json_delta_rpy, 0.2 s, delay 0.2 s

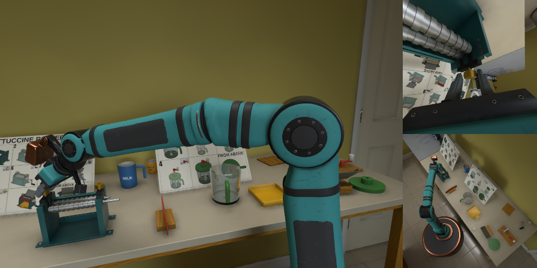R 662 496 157, 56 50 -66, -68 73 -2, 33. Base. Camera -170 430 472, 84 -49 -23, -51 -86 -3

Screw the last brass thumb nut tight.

{"arm": {"position": {"x": 0.7, "y": 1.3, "z": -1.4}, "rotation": {"roll": -4.9, "pitch": 5.4, "yaw": -0.2}}}
